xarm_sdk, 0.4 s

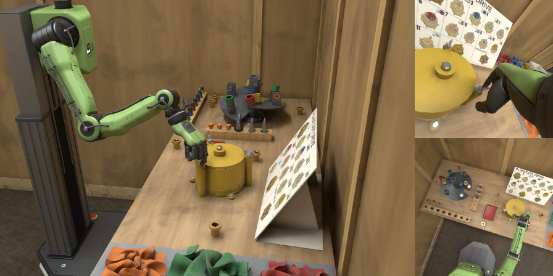R 583 -343 139, 0 1 -100, 80 -60 0, 23, tips 15 21 124, 16 74 126, 7 43 74, -10 40 66. Base. Camera 765 -1491 782, -11 89 -44, 99 11 -2
arm.set_servo_cartesian([582.7, -342.8, 138.8, -179.9, -0.4, 53.2])
arm.set_gripper_position(204)
arm.move_thumb(14.9, 20.7, 124.4)
arm.move_index(15.7, 74.4, 126.1)
arm.move_middle(6.7, 43.1, 73.9)
arm.move_ring(-10.3, 40.0, 65.9)
base.move(0.0, 0.0, 0.0)

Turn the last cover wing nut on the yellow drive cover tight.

arm.set_servo_cartesian([562.5, -317.8, 138.4, -180.1, -0.3, 56.8])
arm.set_gripper_position(202)
arm.move_thumb(15.0, 20.7, 124.3)
arm.move_index(14.8, 73.2, 125.2)
arm.move_middle(6.7, 43.1, 74.0)
arm.move_ring(-10.3, 40.0, 65.7)
base.move(-0.1, 0.0, -0.1)
